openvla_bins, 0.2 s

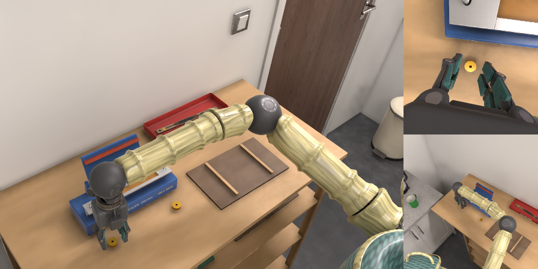R -244 275 1160, -10 73 68, 87 -26 41, 46. Base. Camera 1054, 9 -73 -68

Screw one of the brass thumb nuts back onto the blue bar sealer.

128 131 131 129 127 128 105 128 128 128
